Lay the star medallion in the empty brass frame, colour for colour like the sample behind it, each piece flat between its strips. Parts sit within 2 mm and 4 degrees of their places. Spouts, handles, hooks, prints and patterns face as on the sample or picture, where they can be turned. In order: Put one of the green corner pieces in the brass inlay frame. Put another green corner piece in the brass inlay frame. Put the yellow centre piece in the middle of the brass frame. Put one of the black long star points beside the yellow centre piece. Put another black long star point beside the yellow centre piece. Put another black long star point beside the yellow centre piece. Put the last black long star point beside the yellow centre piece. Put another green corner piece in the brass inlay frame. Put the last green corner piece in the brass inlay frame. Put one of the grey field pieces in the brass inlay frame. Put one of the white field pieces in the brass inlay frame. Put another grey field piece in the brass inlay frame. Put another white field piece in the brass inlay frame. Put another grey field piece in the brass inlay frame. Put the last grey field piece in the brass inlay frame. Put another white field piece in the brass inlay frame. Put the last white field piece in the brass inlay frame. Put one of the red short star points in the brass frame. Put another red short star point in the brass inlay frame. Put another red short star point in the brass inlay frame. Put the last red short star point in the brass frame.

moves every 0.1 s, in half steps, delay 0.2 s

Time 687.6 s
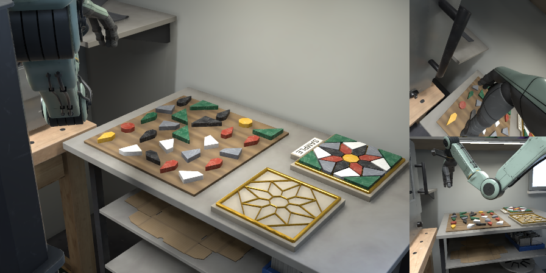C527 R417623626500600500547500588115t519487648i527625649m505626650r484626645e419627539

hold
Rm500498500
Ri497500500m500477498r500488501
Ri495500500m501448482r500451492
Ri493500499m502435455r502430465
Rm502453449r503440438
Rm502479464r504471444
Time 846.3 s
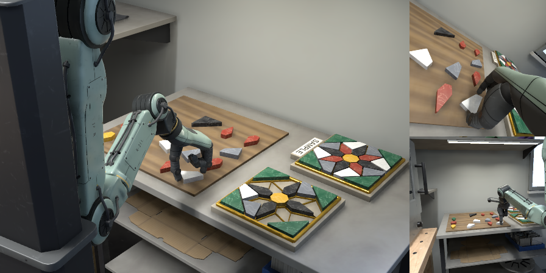C527 R491693570500600500586500551036t520518649i519593650m508553589r487548580e440659473

R500500500t500504500i500499500
Rt500502500i500497500r500500499
Rt501506499i501493499m500500497r500500497
Rt501509499i502489499m500500496r500500496
Ri501490499
Rt500511499i501489499m500500496r500500496
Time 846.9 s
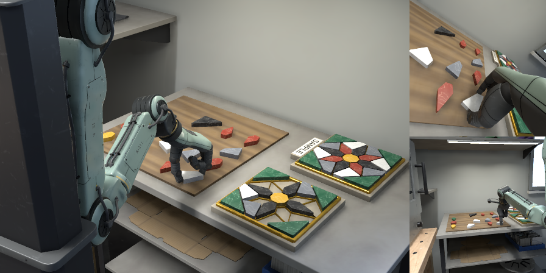C527 R491693570500600500586500551032t520520649i520590650m508553587r487548578e440659473

Rm500500496
Rm500500496r500500497
R500498500m500500496r500501497
R500486500
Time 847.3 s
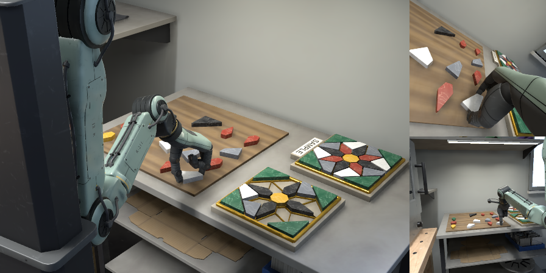C527 R491693570500600500586500551031t519520649i520589650m508553582r487548574e440659473

R500472500m500500496r500501497
R504456499
R514448499t501511498i501489498m500501497r500501497
R534452494500498502500
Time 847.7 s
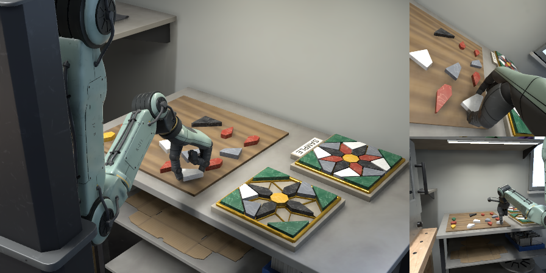C527 R491689570500600500586500551031t519521649i520589650m508553578r487550570e441660474

R555462490500496502500
R576474488500496500500r500501499
R588486486500496500500
R592494485500494500500
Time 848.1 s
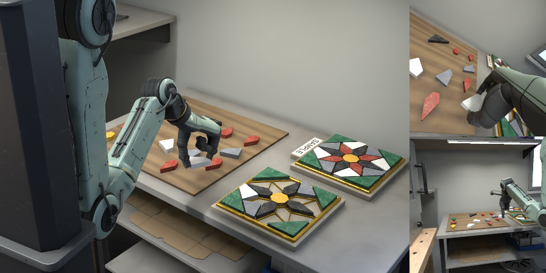C527 R500679569499600500585500553032t520520649i519589650m508554576r487550568e442660481

R594498485500494498500
R594502485498496498500
R592504485498496498500
R592508485500494498500
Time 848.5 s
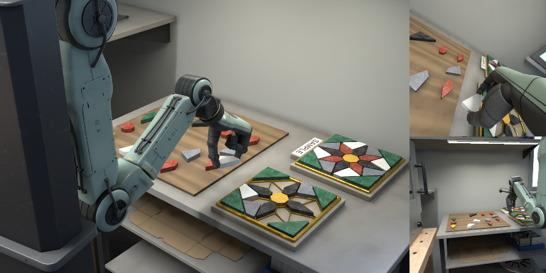C527 R524678565499600500582501557032t520520649i519589650m508554576r487551567e449660489

R590514484500494498500
R586518486500496498500
R579520489500496498500
R565518490500496498500
